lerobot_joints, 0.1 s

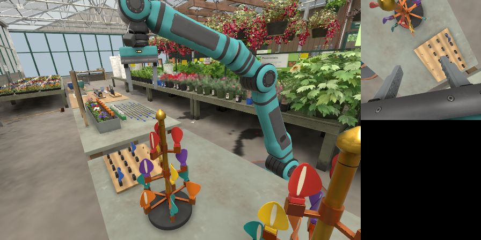R joints 32 21 47 0 111 100, 701 -407 430, 0 0 -100, 74 -67 0, 70. Base. Camera 1072 18 509, -75 -56 -35, -58 81 -5
{"j1.pos": 32.5, "j2.pos": 21.3, "j3.pos": 47.4, "j4.pos": -0.1, "j5.pos": 110.8, "j6.pos": 99.8, "grip.pos": 63, "forward.pos": 0.0, "left.pos": 0.0, "turn_left.pos": 0.0}

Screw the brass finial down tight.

{"done": true}
